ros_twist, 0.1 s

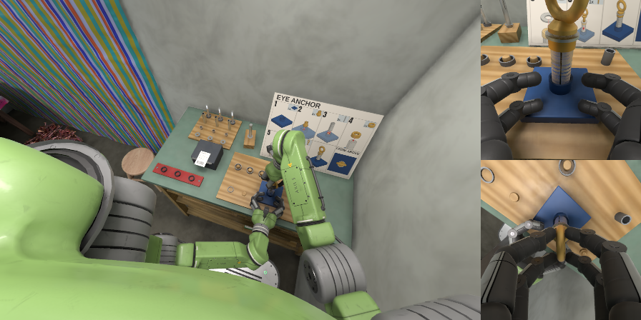R 425 -8 157, 0 0 -100, 67 -74 0, 9, tips 19 -12 147, 18 12 146, -18 13 147, -18 -12 146. L 401 -8 51, 96 0 -28, 0 -100 0, 43, tips 18 30 131, 18 -29 130, -18 -29 131, -18 29 131. Base. Camera 95 22 835, 48 16 -86, 32 -95 0

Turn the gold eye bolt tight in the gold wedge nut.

right_twist: {linear: {x: 0.003, y: 0.001, z: 0.000}, angular: {x: 0.00, y: -0.03, z: -2.17}}
right_gripper: {position: 0.000}
right_thumb: {thumb_x: 0.000, thumb_y: 0.041, thumb_z: -0.032}
right_index: {index_x: 0.000, index_y: -0.054, index_z: -0.034}
right_middle: {middle_x: 0.000, middle_y: -0.045, middle_z: -0.032}
right_ring: {ring_x: 0.000, ring_y: 0.044, ring_z: -0.033}
left_twist: {linear: {x: 0.000, y: 0.000, z: 0.000}, angular: {x: 0.00, y: 0.00, z: 0.00}}
left_gripper: {position: 0.043}
left_thumb: {thumb_x: 0.000, thumb_y: 0.000, thumb_z: 0.000}
left_index: {index_x: 0.000, index_y: 0.000, index_z: 0.000}
left_middle: {middle_x: 0.000, middle_y: 0.000, middle_z: 0.000}
left_ring: {ring_x: 0.000, ring_y: 0.000, ring_z: 0.000}
cmd_vel: {linear: {x: 0.000, y: 0.000}, angular: {z: 0.00}}
